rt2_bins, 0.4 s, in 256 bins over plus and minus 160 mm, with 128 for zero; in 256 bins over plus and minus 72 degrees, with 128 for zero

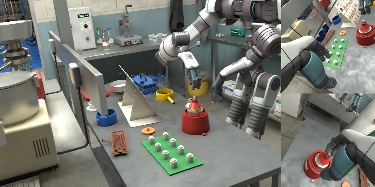R 476 126 234, -2 1 -100, 27 96 1, 59, tips 21 18 154, 34 97 154, 9 98 154. L 568 540 304, 1 0 -100, -65 76 -1, 69, tips 21 -13 153, 34 -102 155, 9 -103 155. Base. Camera 1265 1349 716, -35 -88 -34, -91 40 -9

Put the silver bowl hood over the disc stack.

0 95 65 100 127 127 153 129 128 128 128 128 128 128 128 128 128 128 128 128 128 128 128 106 128 128 128 128 128 128 128 128 128 128 128 128
